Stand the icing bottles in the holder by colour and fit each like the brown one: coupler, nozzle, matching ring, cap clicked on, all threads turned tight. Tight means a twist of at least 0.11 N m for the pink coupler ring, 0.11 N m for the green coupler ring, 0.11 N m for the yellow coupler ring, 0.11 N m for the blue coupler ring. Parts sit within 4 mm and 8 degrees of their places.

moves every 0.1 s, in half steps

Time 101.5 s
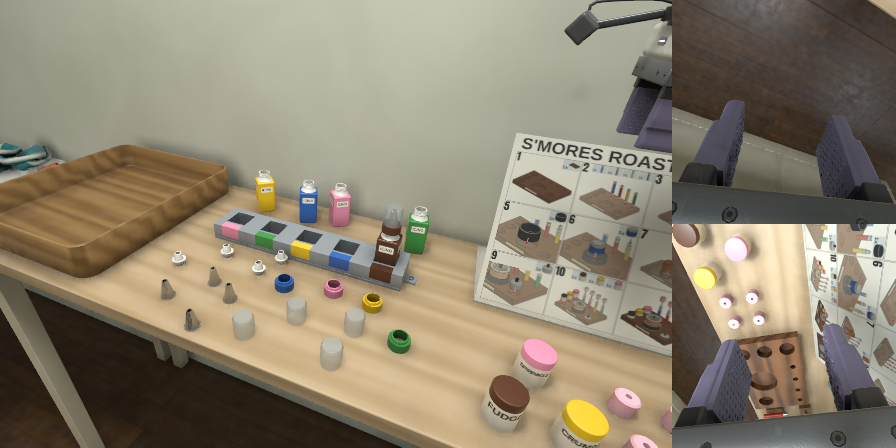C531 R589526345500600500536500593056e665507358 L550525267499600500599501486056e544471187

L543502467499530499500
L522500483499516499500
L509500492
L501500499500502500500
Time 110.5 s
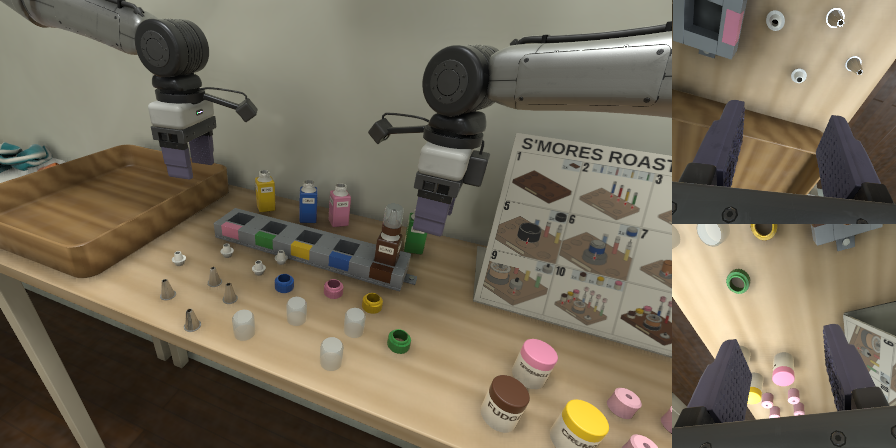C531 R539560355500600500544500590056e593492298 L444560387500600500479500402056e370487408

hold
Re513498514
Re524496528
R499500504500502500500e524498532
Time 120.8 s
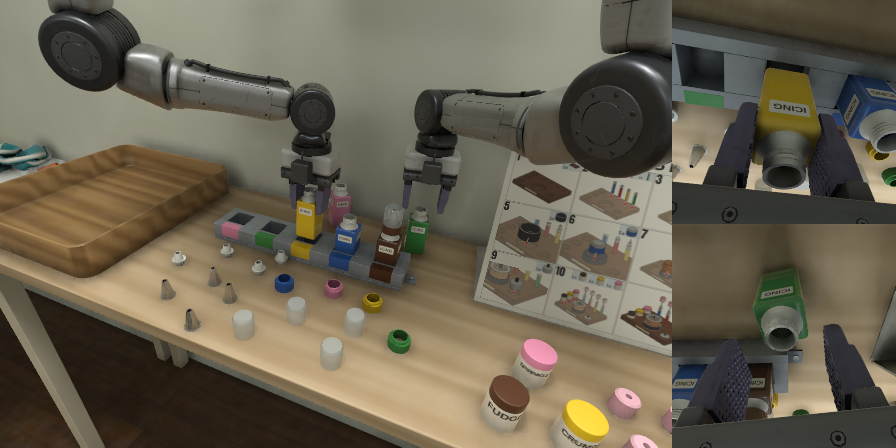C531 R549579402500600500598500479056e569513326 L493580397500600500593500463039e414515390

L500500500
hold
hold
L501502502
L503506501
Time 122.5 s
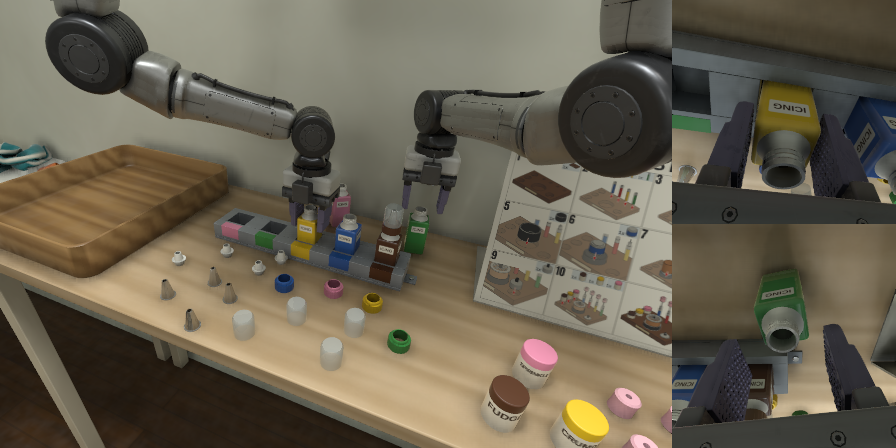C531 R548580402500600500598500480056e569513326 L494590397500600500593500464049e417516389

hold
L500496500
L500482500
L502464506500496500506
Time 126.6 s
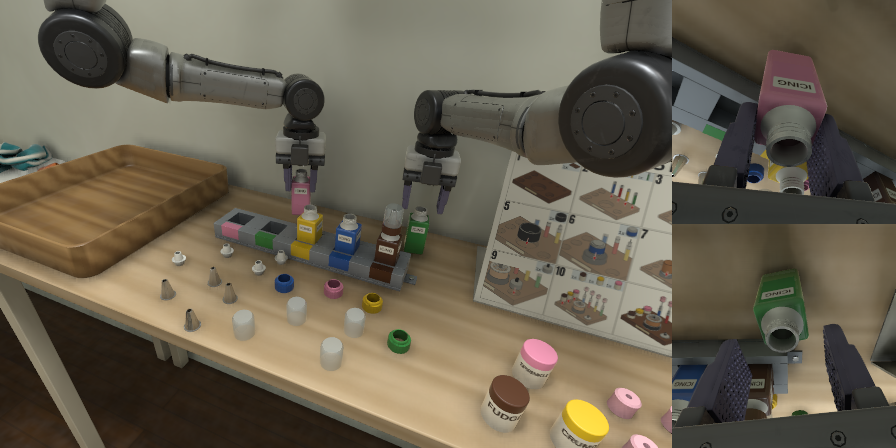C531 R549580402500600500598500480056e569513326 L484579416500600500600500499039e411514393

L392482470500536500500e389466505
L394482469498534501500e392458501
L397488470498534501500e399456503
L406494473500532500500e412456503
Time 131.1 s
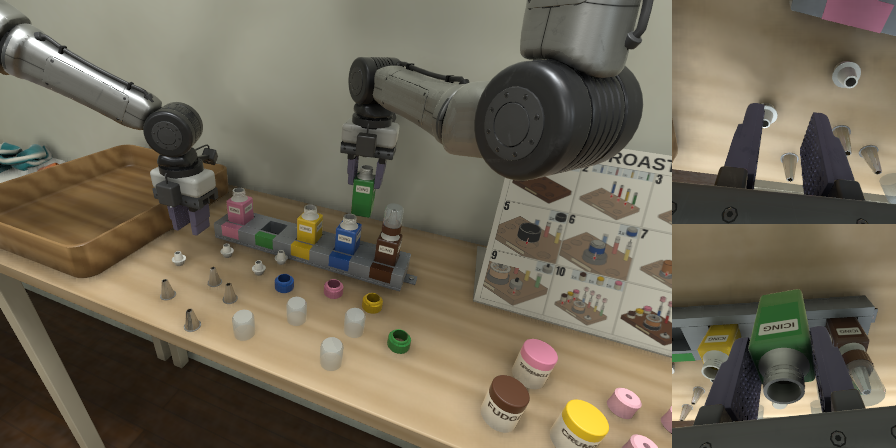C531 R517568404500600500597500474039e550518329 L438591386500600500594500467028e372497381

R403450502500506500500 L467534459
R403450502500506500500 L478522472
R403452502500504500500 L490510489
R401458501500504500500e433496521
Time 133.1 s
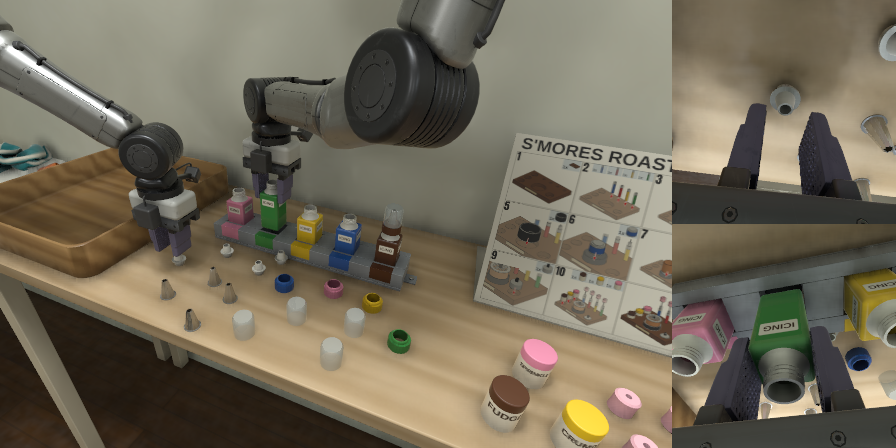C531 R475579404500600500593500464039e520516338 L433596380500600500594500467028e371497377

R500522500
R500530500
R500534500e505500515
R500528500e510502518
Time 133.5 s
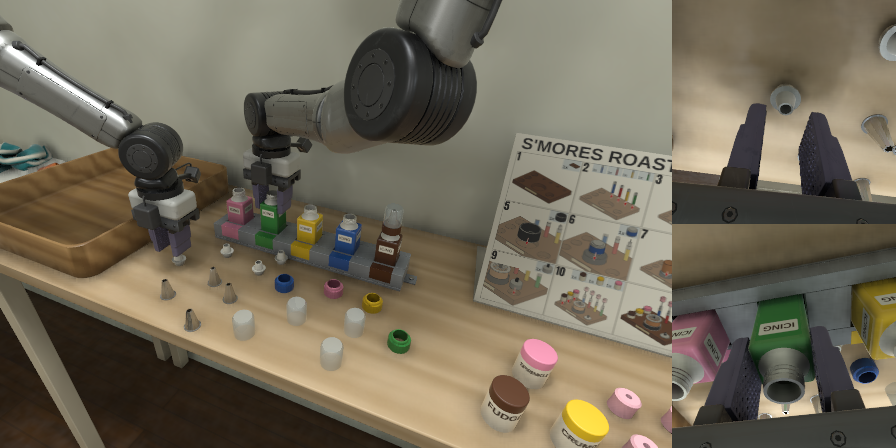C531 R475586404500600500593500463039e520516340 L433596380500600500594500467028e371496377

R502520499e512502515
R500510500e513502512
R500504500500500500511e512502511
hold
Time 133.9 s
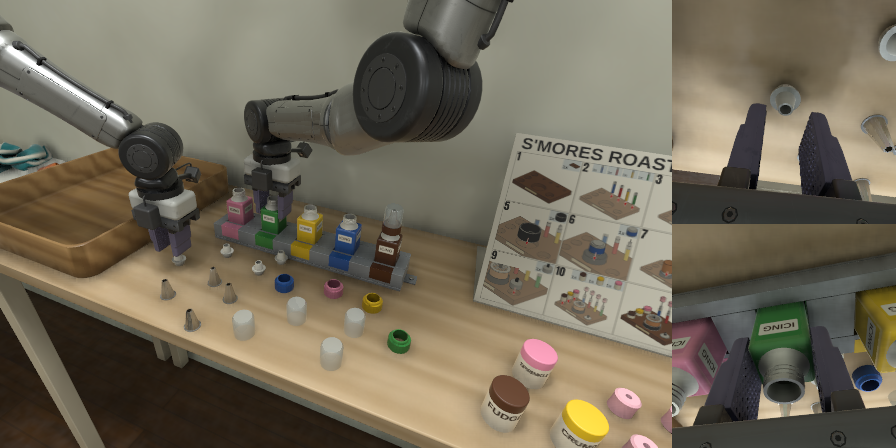C531 R475588404500600500593500464039e523516343 L433596380500600500594500467028e371496377

hold
R500500500
R500498500
R500482500
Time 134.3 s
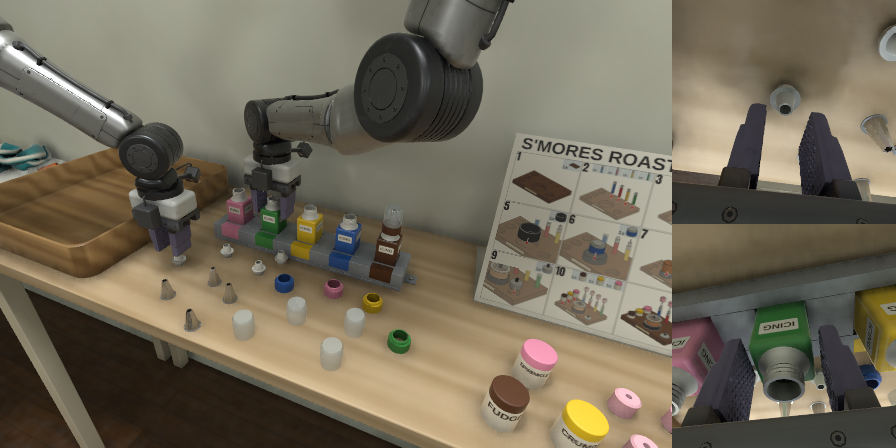C531 R475587404500600500593500464050e523516343 L433596380500600500594500467028e371497377

R501464496
R497448480
R493446456500498500478
R490472429
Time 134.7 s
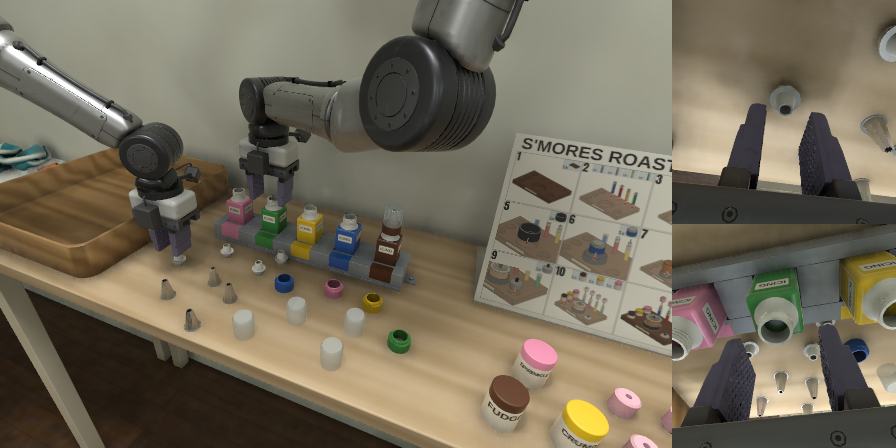C531 R474577398500600500593500464050e524517337 L433596380500600500594500467028e371496377

R490508410499496498500
R488538405e513498440
R486552412500496500500
R491564431
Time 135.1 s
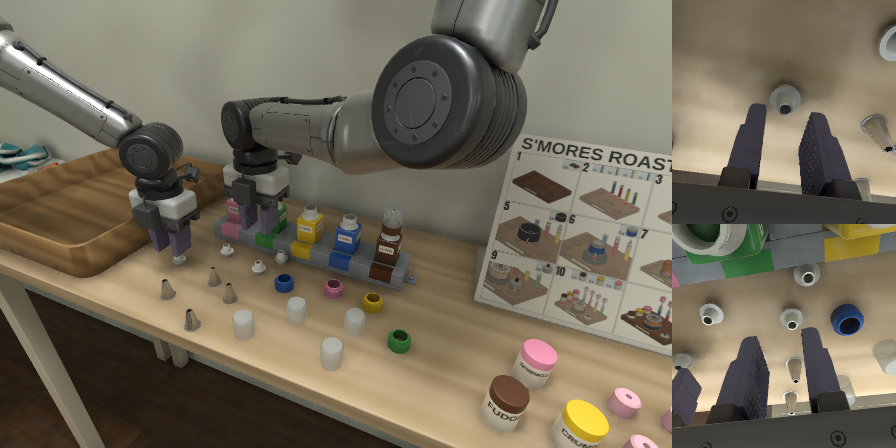C531 R472585380500600500594500466028e526516325 L433596380500600500594500467028e371497377

R494566453500498500500
R497556478500498500500
R498538494
R500518500
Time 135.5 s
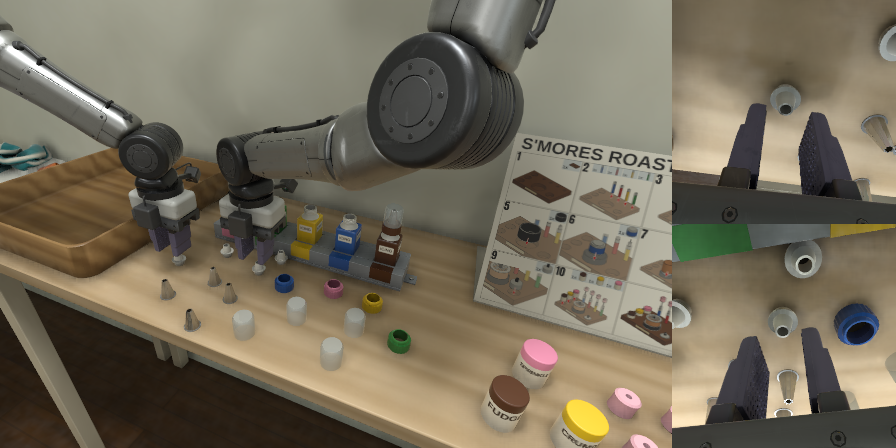C531 R471596376500600500595500467028e525516324 L433596380500600500594500467028e371497377

hold
R500500500
hold
L501500502
R502504506 L503504508
R503510509 L504510511
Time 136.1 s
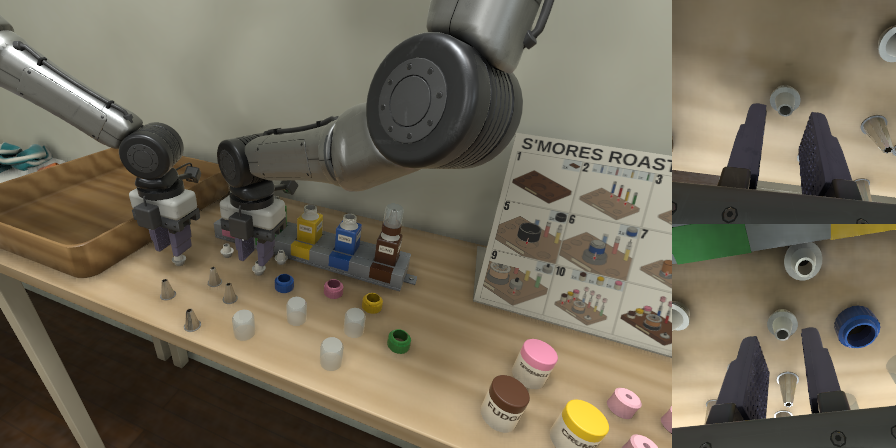C531 R471596376500600500595500467028e525516325 L433596380500600500594500467028e371497377

R503520509 L503516509500498500500
R501526504 L501522504
R500524500 L500520500
R500518500 L500516500
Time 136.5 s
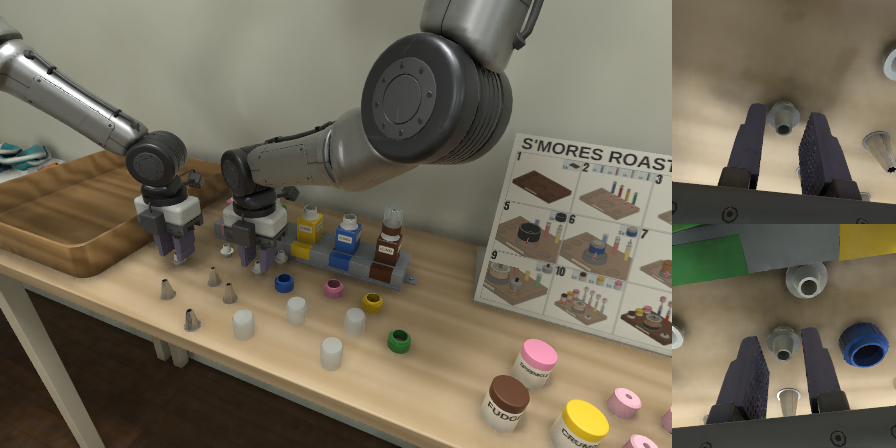C531 R472601377500600500595500467028e524516328 L434600381500600500595500468028e373499377

R500512500 L500508500
hold
hold
hold
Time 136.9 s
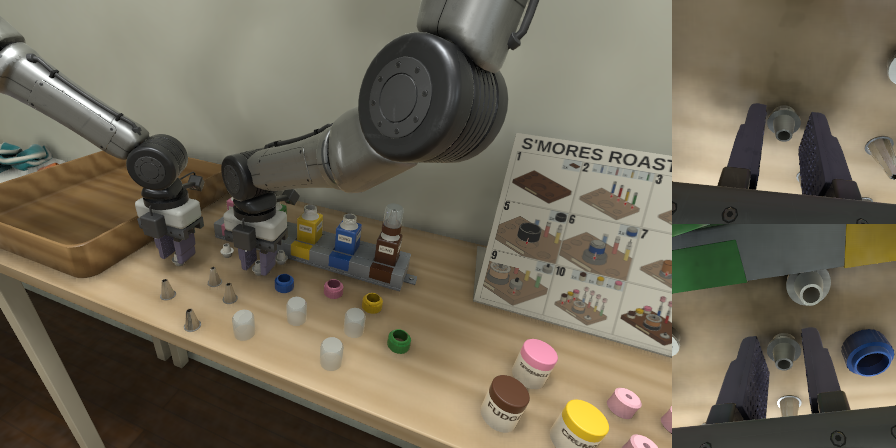C531 R472602377500600500595500467028e523516328 L434601381500600500595500468028e374499377

R500500500500500500482 L500500500500500500481
hold
hold
hold
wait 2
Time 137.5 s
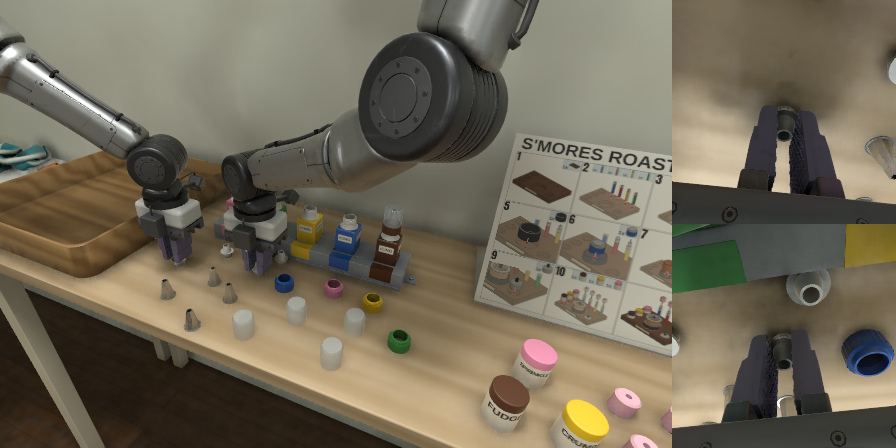C531 R472602377500600500595500467014e523516328 L433601382500600500595500468013e374499377

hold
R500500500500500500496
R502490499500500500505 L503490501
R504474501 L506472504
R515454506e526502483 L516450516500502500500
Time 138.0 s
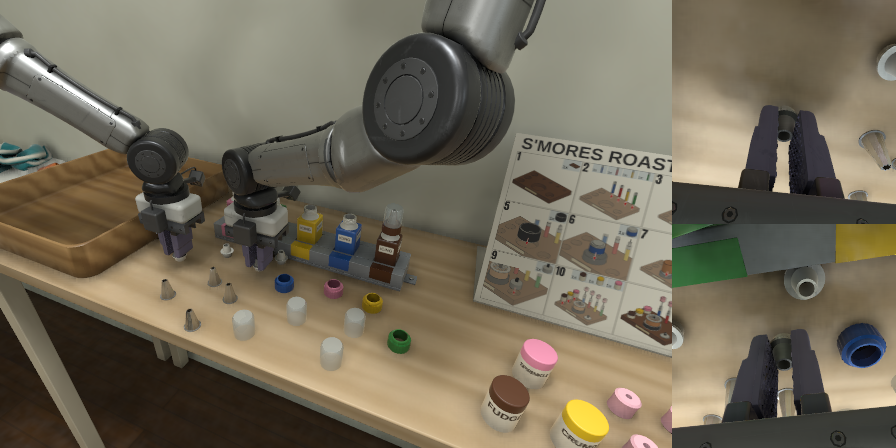C531 R472600377500600500595500467014e524516327 L434599382500600500595500468013e373498377

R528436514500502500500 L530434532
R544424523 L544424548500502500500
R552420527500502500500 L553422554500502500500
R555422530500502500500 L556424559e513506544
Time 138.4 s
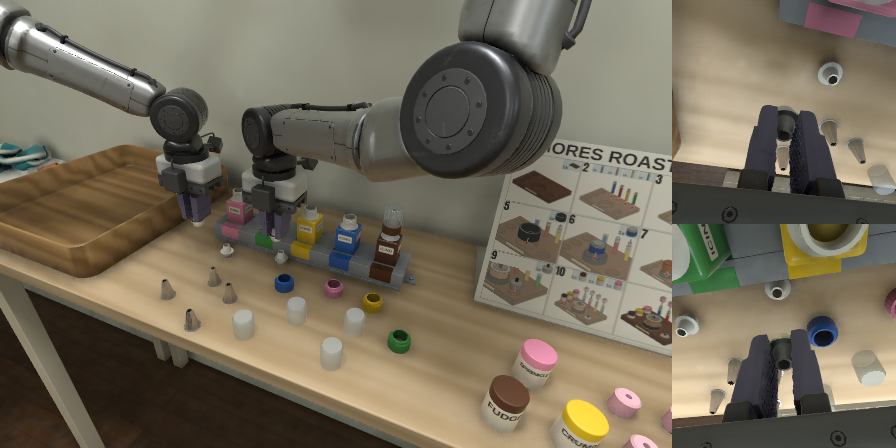C531 R481583382500600500594501466014e532517323 L443582391500600500594500466014e371497382

R559428537499504498500 L560430568500504500500
R558446550 L555448574
R551470561 L550472576
R537492559500502500500e519504542 L538492567500502500500
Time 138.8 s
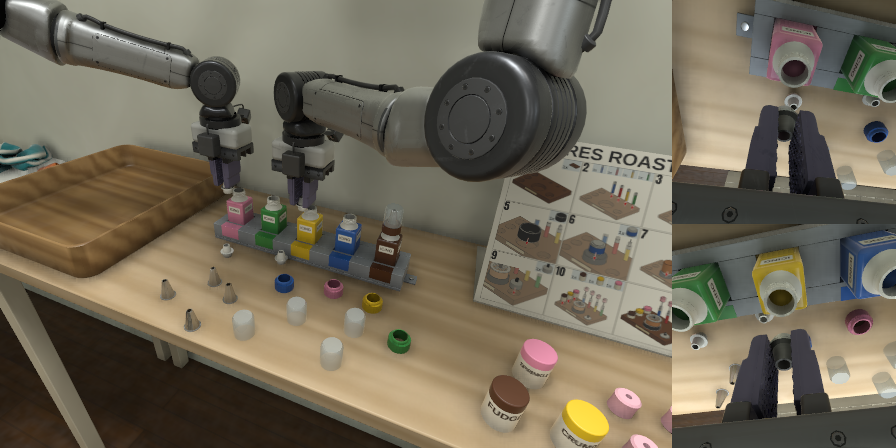C531 R492574392500600500594500465014e538517325 L454573406500600500593500464013e377499392

R524504545 L524504551
R511508526 L510508528
hold
L501502502
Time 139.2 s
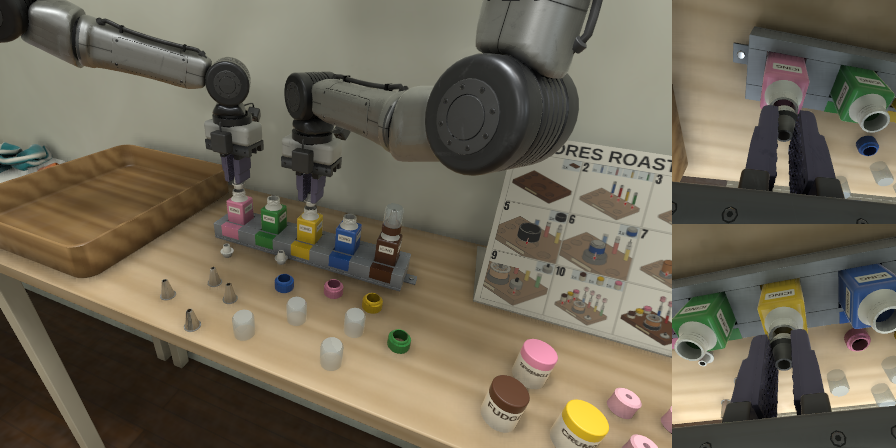C531 R494575397500600500593500464014e540518330 L456574411500600500593500464013e381501395

R500500500
hold
L500502500
R500502500
R500506500 L500506500
R500512500 L500512500
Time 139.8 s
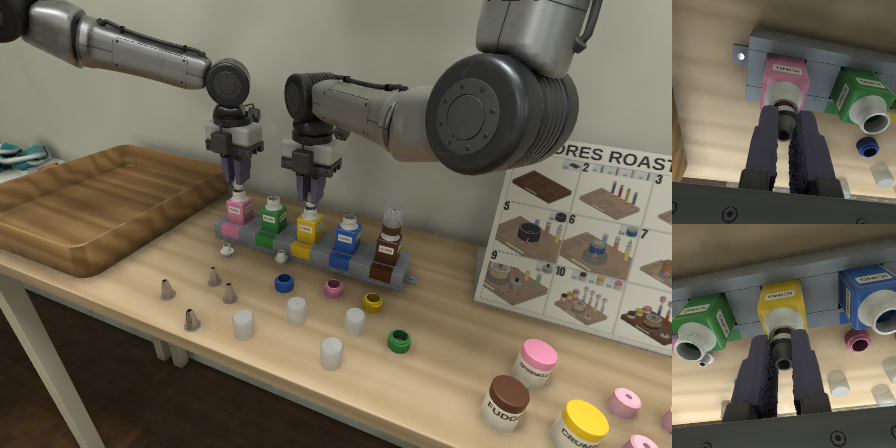C531 R494576397500600500593500464014e540518330 L456575411500600500593500464013e381501395

R500516500 L500516500
R500516500 L500516500
R500512500 L498512501
hold
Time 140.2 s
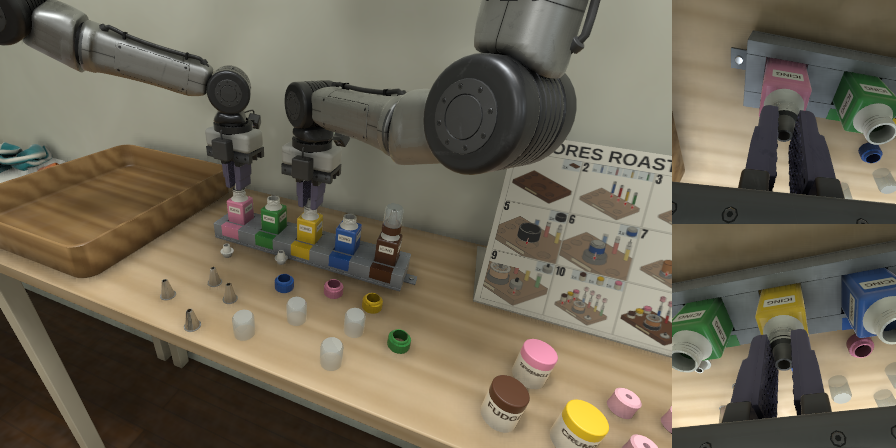C531 R494579397500600500593500464014e539518330 L456578411500600500593500464013e382502395

hold
L500500500
hold
R500500500500500500510 L500500500500500500511
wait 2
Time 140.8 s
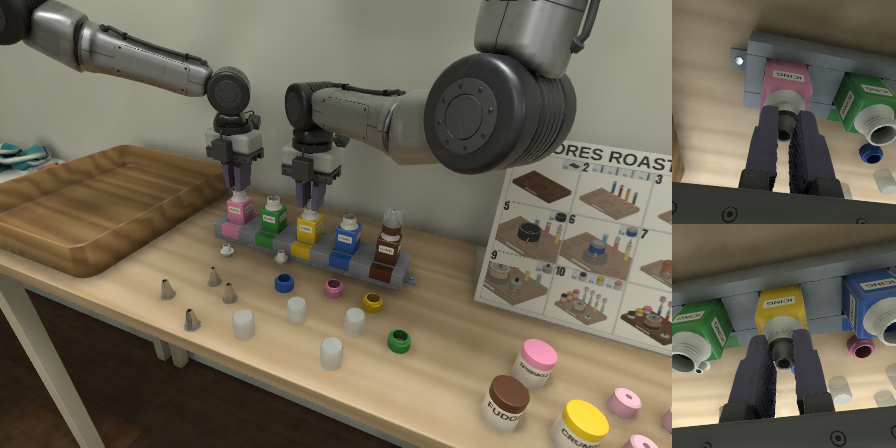C531 R494579397500600500593500464021e539518330 L456578411500600500593500464016e382502395

hold
hold
hold
R497490499 L500490500
R497472497 L497472499
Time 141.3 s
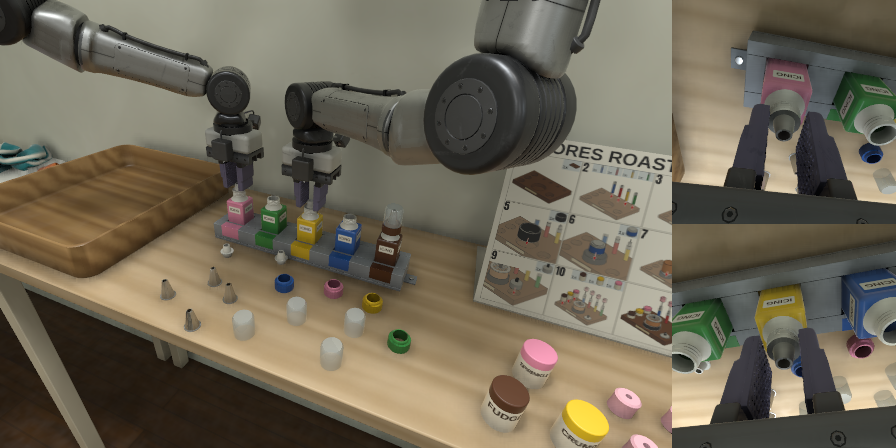C531 R494578397500600500593500464024e539518330 L456577411500600500593500464024e381502395

R485468482500500500508 L478460493
R466486457 L446460485501498502500
R445512432498498501500 L417472476
R437532422 L401486471500498500500
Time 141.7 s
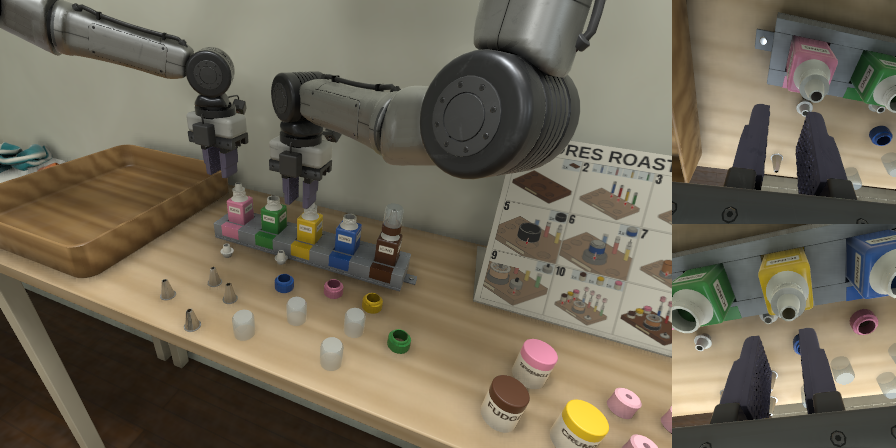C531 R488575389500600500593500464028e536517325 L447570409500600500594500465024e372495394

R438544426500498500500e473494465 L397500470500498500500e423430493
R440550425e473494471 L394506469500496500500
R440550425500498500500 L399508471
R440550424500496500500 L408508473
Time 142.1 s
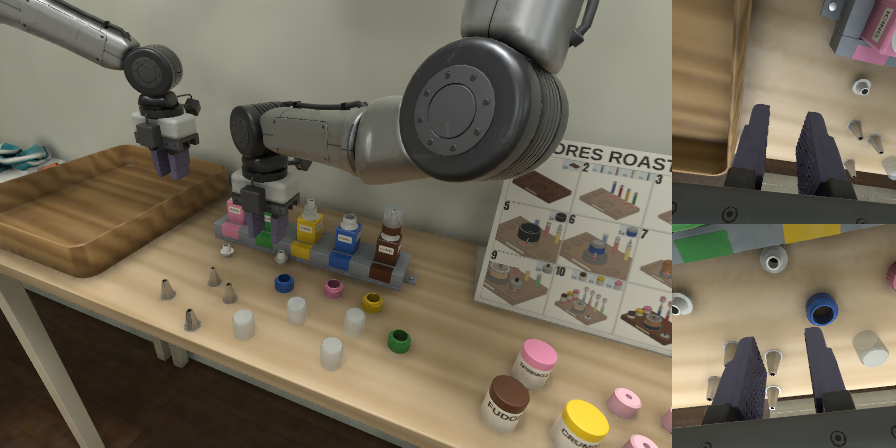C531 R475585374500600500594500465032e530516318 L426570403500600500594500466024e357481392

R443548429 L425506479500498500500
R450546435 L447504487
R459536449 L470502492
R470524464
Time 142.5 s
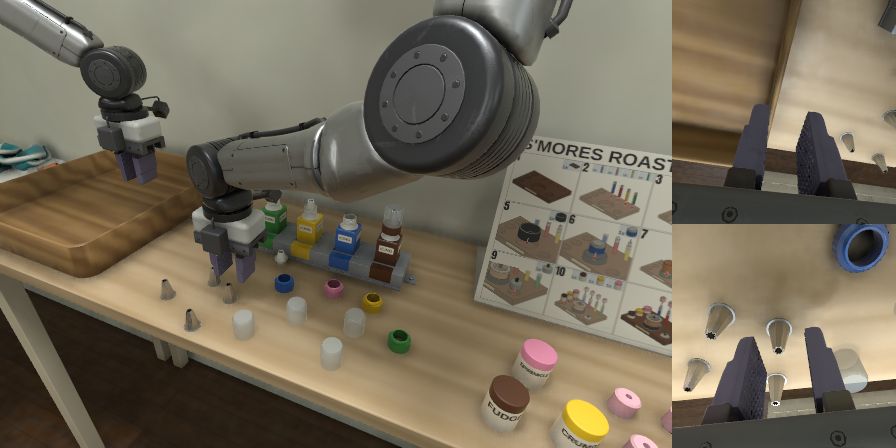C531 R465593362500600500594500467032e523514315 L414571399500600500595500467024e352473391

R483514481500498500500
R493506492
hold
hold
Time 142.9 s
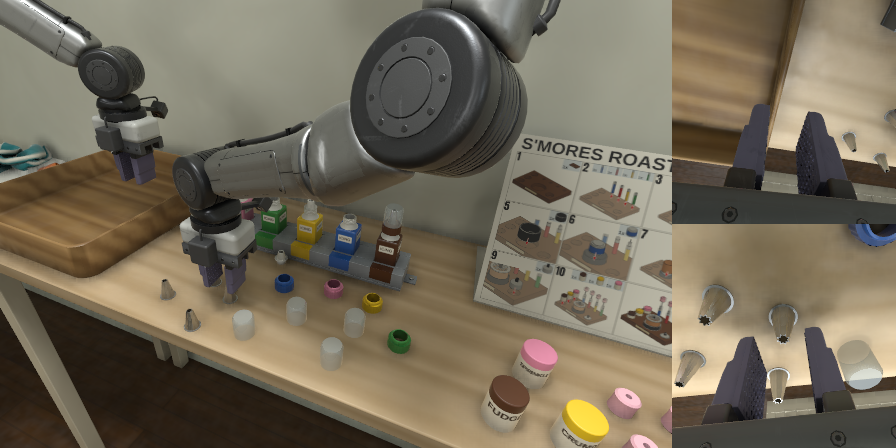C531 R462596358500600500595500468032e521513314 L414571399500600500595500467024e352472391

hold
R504506505
R506516511
R504528511
R502536506
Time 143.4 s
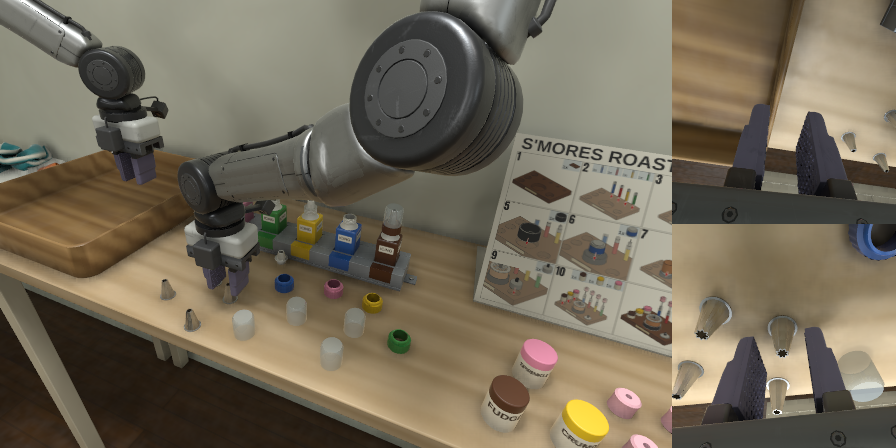C531 R463599359500600500595500468032e521514317 L414571399500600500595500467024e352472391

R500534500
R499526498
R500514500
hold
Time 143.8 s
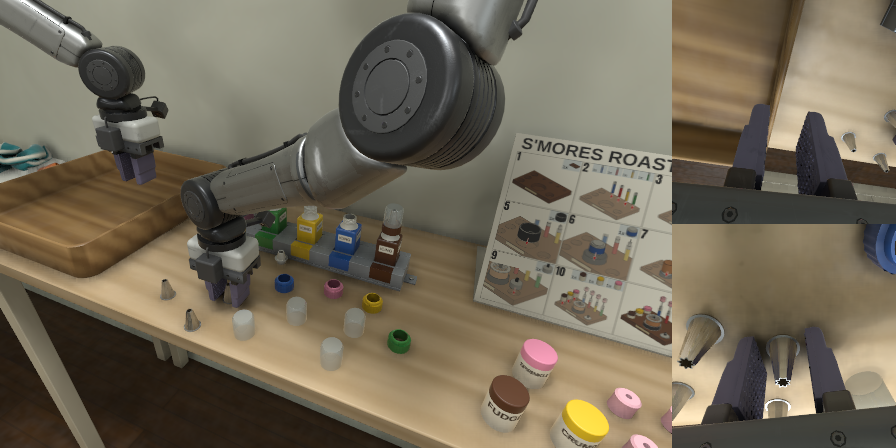C531 R463604359500600500595500468032e519514320 L414571399500600500595500467024e352472391

hold
R500500500500500500482
hold
hold
hold
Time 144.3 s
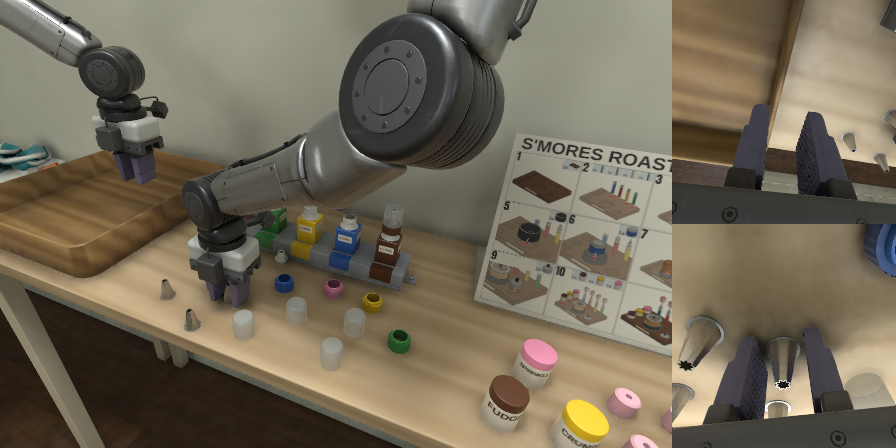C531 R463604359500600500595500468031e519514320 L414571399500600500595500467024e352472391

hold
hold
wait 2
R500498500 L502502499500500500504
R504482505e514502497 L513508495
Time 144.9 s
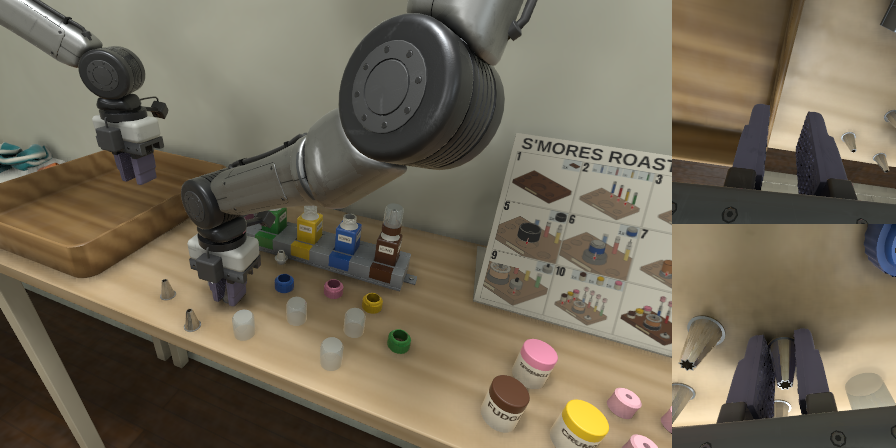C531 R463604359500600500595500468018e519514320 L414571399500600500595500467024e352473391

R510464511 L527516493
R528450531500502500500 L545528489
R542442549 L558536484
R552438565500502500500 L567542479
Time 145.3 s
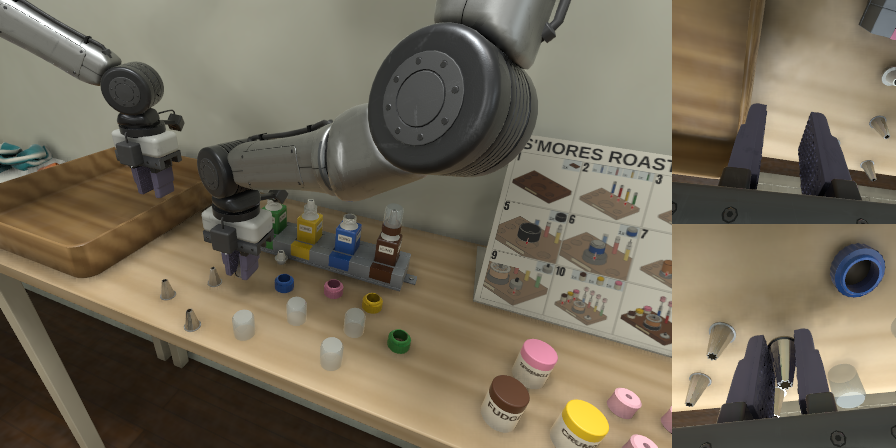C531 R469593367500600500594500467018e525515318 L424577396500600500595500467028e357481388

R558440571500502500500 L569542480
R561442572 L569544480
R560442575500502500500e539510527 L572544481
R562442574e539510533 L573544479
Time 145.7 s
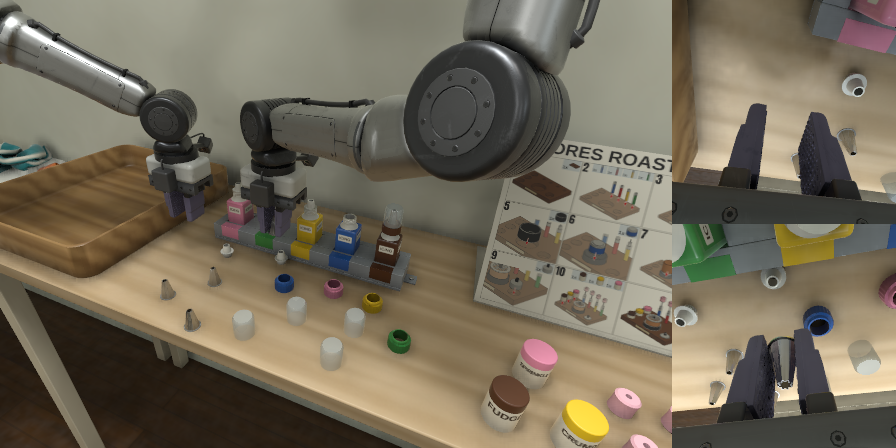C531 R481581381500600500594500465018e533516321 L438587392500600500595500467028e369494383

R560444575500502500500e533508535 L570542482
R558454569500502500500e527506535 L566540481
R549466563e523504536 L556536485
R536486543500502500500 L542526487
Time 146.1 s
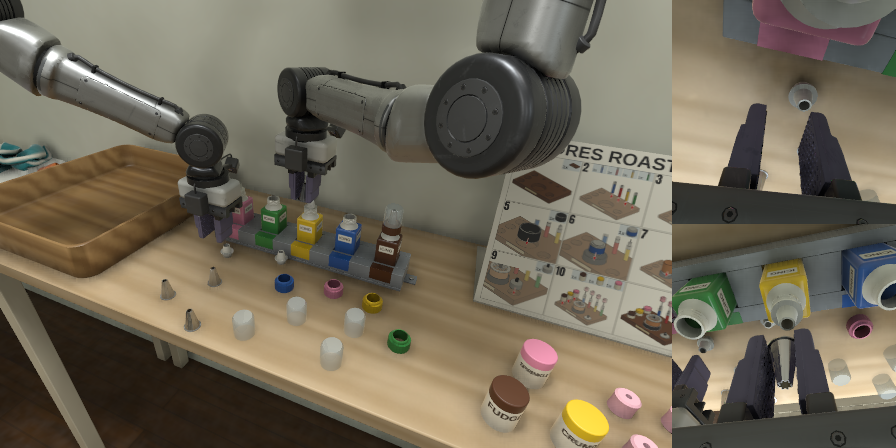C531 R492572395500600500593500464018e539518328 L451594389500600500595500467028e381504379

R519504525 L527516493
R507512508 L511508496
L504502499
hold
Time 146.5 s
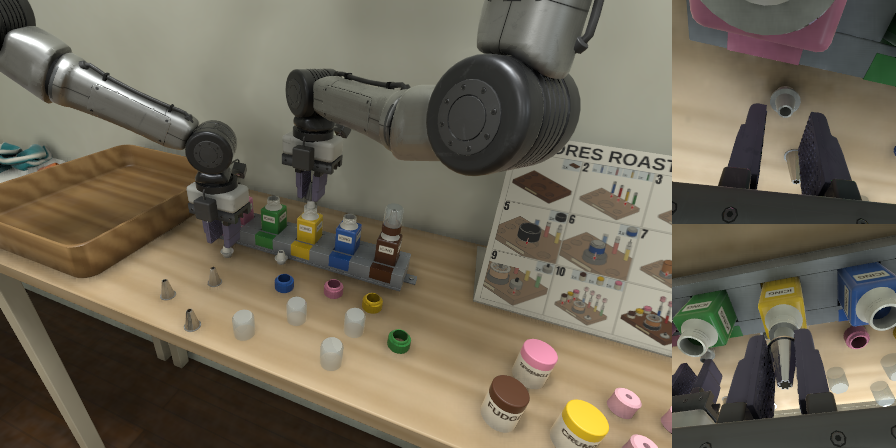C531 R494574397499600500593500464018e540518330 L453596388500600500594500467028e385506379

hold
L499500498
hold
L497500499
L497500499
hold
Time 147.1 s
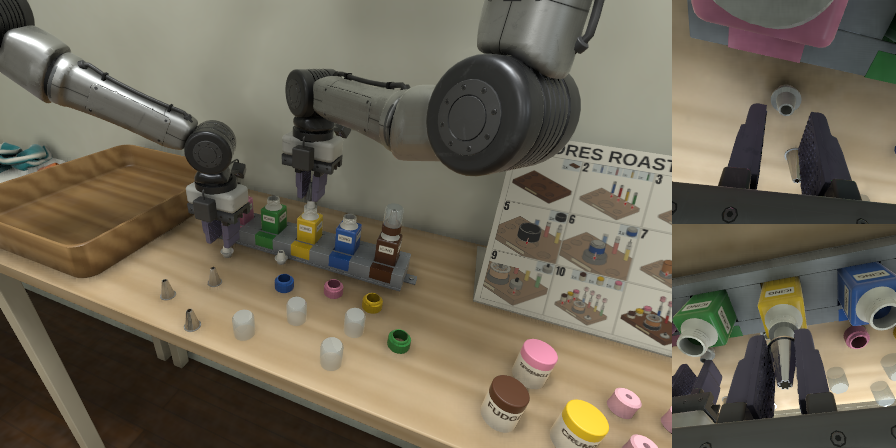C531 R494574397499600500593500464018e540518330 L453596388500600500595500467028e385506378

hold
hold
R501502502 L502506506
R501506502 L504512511
R501514502 L506520511
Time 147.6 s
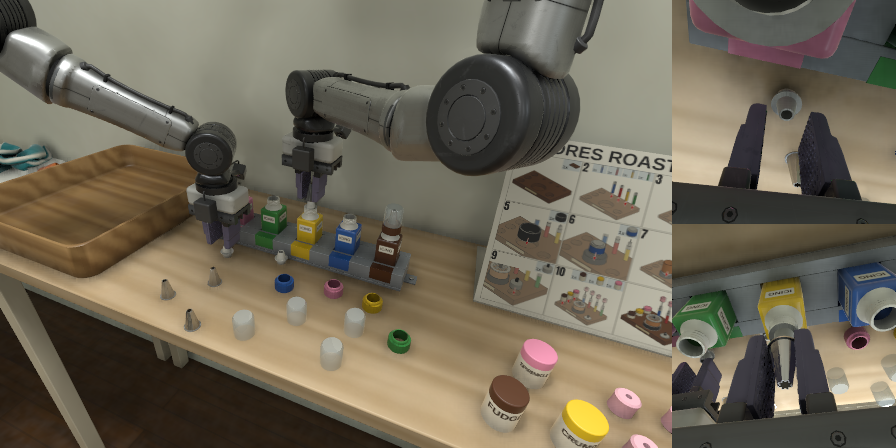C531 R494574397500600500593500464018e540518330 L453597389500600500595500467028e385506379

R500518500 L504524505e513508508
R500516500 L500524500
R500512500 L498518501
L500510500
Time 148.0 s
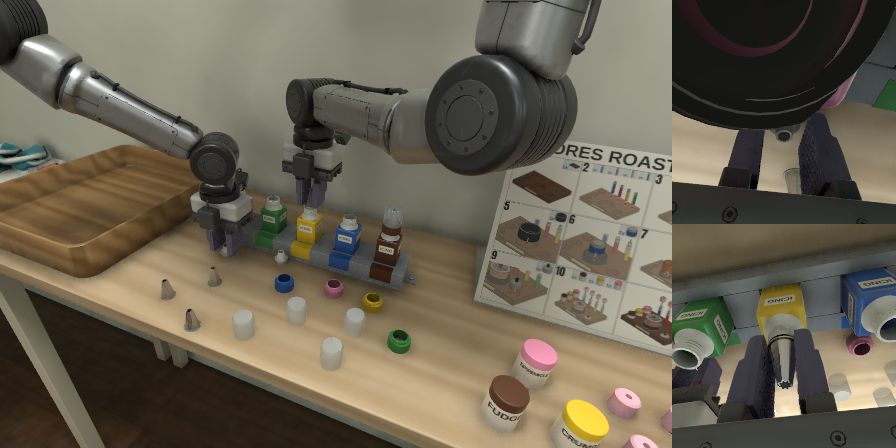C531 R494578397499600500593500464018e540518330 L454601390500600500595500467028e388508380

R499504498500500500511 L500504500500500500482
R500502500
L500500500
hold
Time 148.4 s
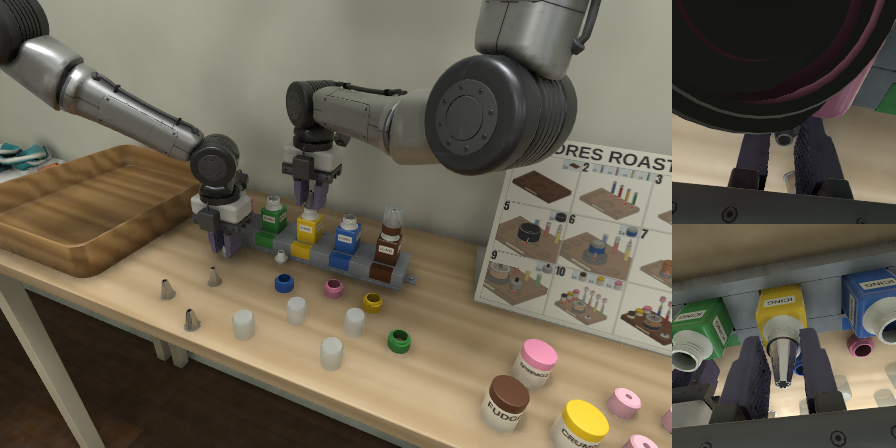C531 R494578397499600500593500464029e540518330 L454602390500600500595500467016e388508380

hold
hold
R500496500 L500498500
R500480500 L502484499
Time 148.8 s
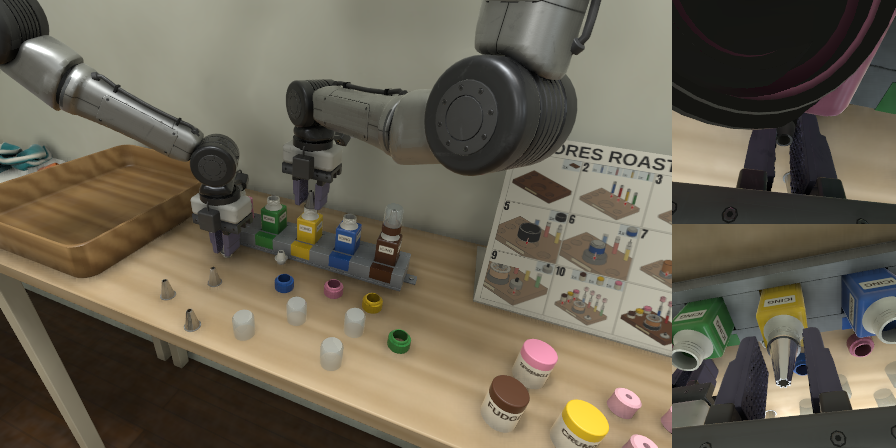C531 R494578397499600500593500464029e540518330 L454602390500600500595500467014e388508380

R501460497 L507464502
R507438491500496500500 L518444504
R517432477499488498516 L532430508500502500500
R535464454499470498500 L544422510
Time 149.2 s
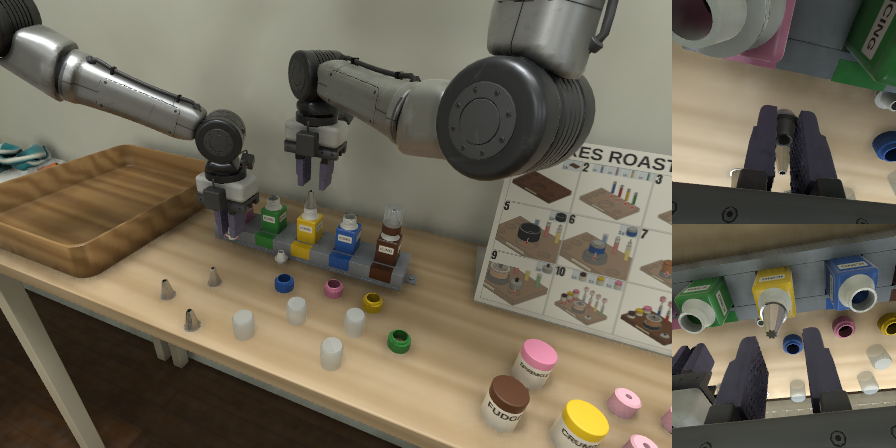C531 R496566394500600500595500469029e542518327 L458590391500600500594500467014e386507380

R551508434500452500500 L551422512500502500500e513504519
R559544425500444500500 L555426519500504500500
R557558427500442500500e598480472 L559432528
R552566431500442500500 L551456544
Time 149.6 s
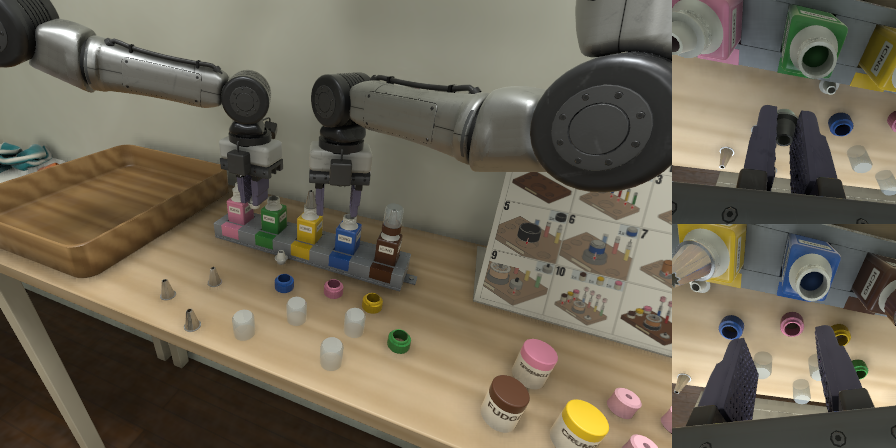C531 R507574379500600500600500508045e559515320 L469575395500600500594500465014e390508384

R555568432500442500500 L544482553500502500500
R552568431500442500500 L529500547
R550566432500444500500 L516508533
R548562437498448501500 L506508517
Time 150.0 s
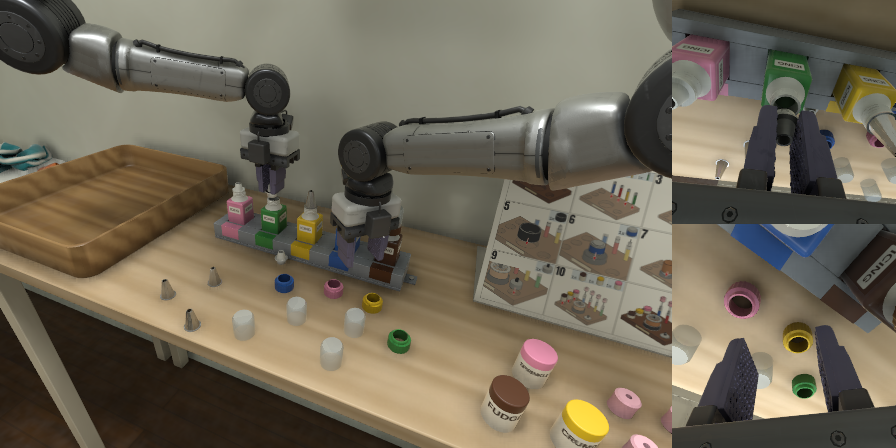C531 R518588365500600500589500546045e574510317 L474575404500600500593500464014e396510389

R542554445498454501500
R532540459500464500500
R520526472500478500500
R510512486500490500500
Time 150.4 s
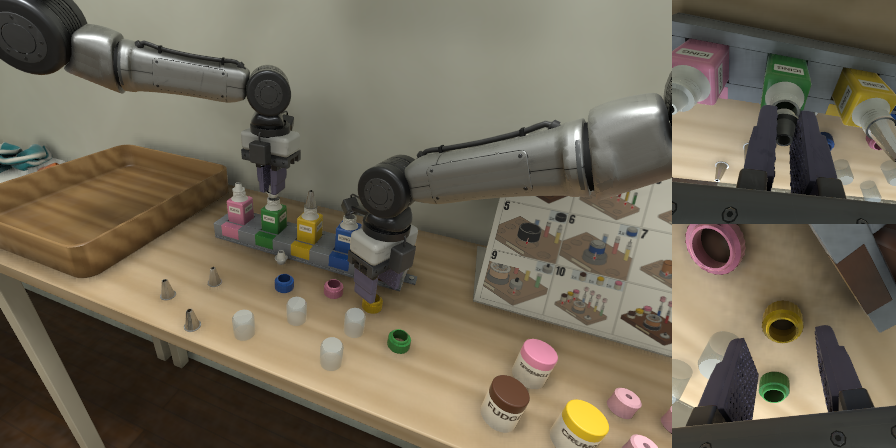C531 R524596357500600500576500565045e580507317 L475575404500600500593500464014e396510390

hold
hold
R498500501500500500500
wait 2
L501504502
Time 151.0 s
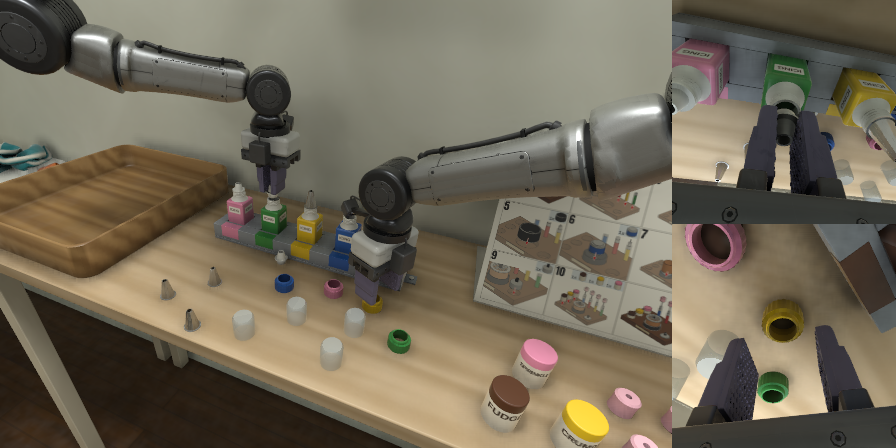C531 R524596357500600500575500566045e580507316 L475575404500600500593500464014e396510389

L501510502
L500514500
L500514500
L500514500
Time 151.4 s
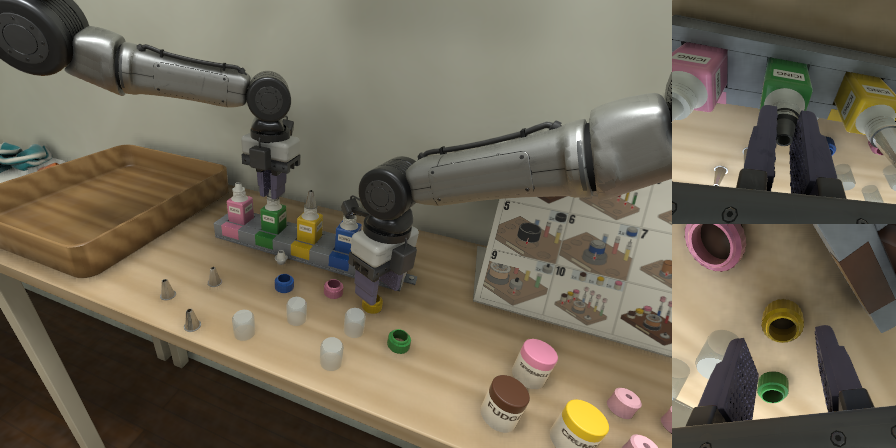C531 R524596357500600500576500566045e580507316 L475578404500600500593500464014e397511389

hold
hold
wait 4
L503500501
hold
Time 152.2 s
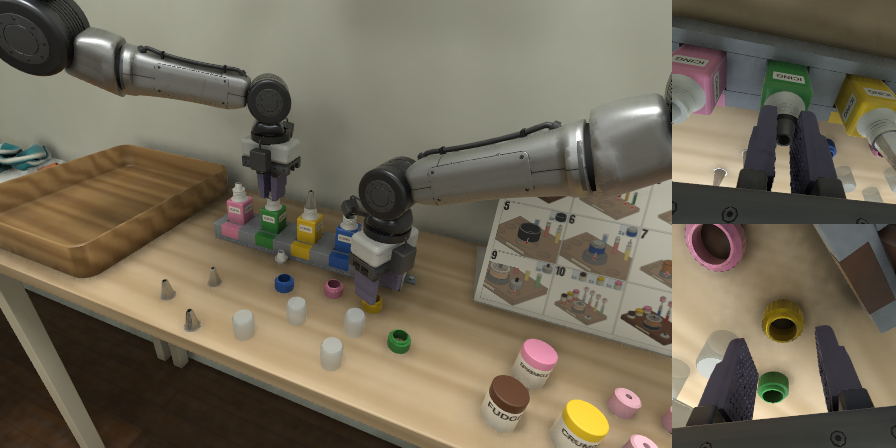C531 R524596357500600500576500566045e580507316 L475579404500600500593500464014e397511389

hold
hold
L500500500500500500510
hold
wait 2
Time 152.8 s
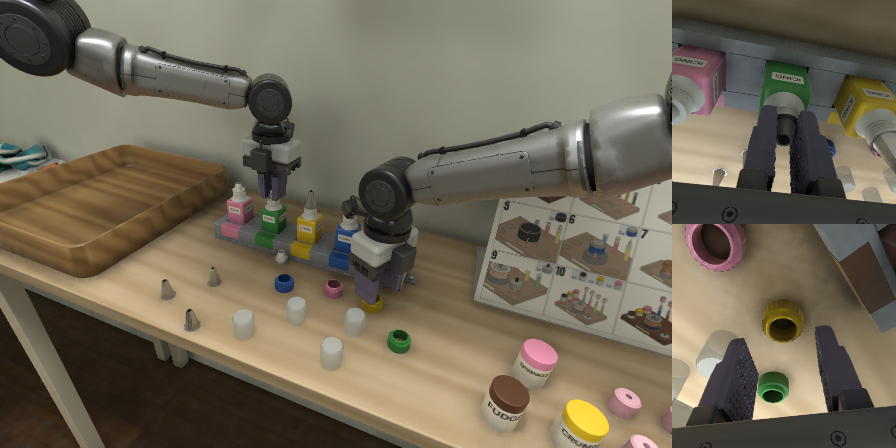C531 R524596357500600500576500566045e580507316 L475579404500600500593500464016e397511389

hold
hold
L499498498
L497480497
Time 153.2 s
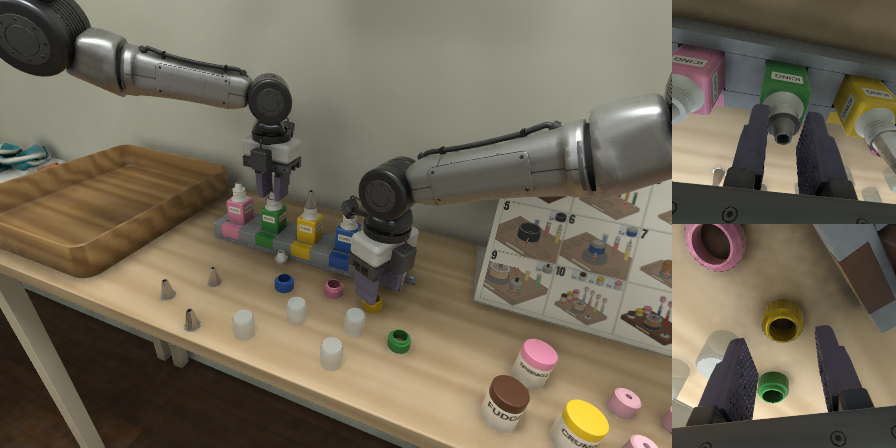C531 R524596357500600500576500566045e580507316 L475578404500600500593500464024e397511389

L492466490500500500508
L477480464
R500500500 L460510433
L448538412498498501500e458486453
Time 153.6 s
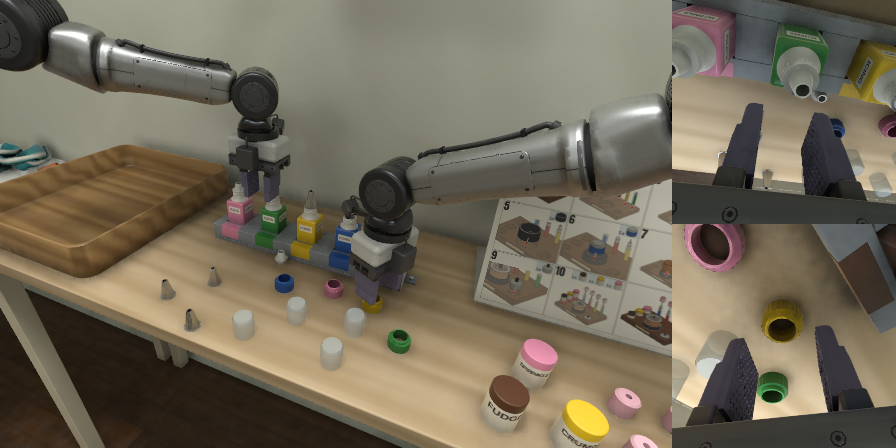C531 R524596357500600500576500566045e580507316 L469576395500600500593500464032e392509385

L448554410500496500500e465486453
L447562415
L449562414500498500500
L452556422
